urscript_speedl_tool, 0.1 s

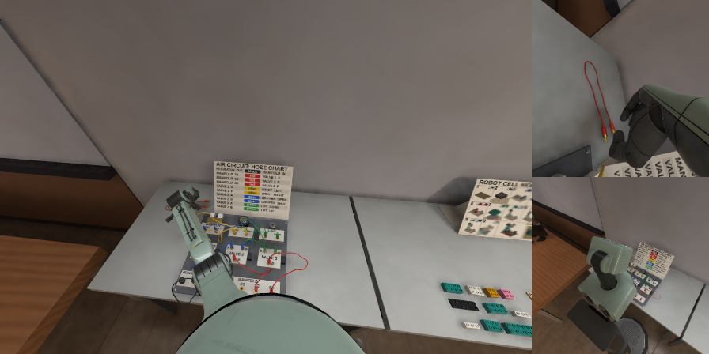R -372 797 616, 29 91 28, -61 -5 79, 11, tips 22 35 129, 23 78 130, 8 52 89, -13 48 79. Base. Head 3 44. Camera 889, 0 70 72, 100 0 0

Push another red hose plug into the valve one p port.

speedl(in_tool([0.000, 0.000, 0.000, 0.00, 0.00, 0.00]), a=5)
rq_move(230)
set_thumb([0.000, 0.000, 0.000])
set_index([0.000, 0.000, 0.000])
set_middle([0.000, 0.000, 0.000])
set_ring([0.000, 0.000, 0.000])
set_base([0.126, 0.000, 0.00])
set_head([0.00, 0.00])
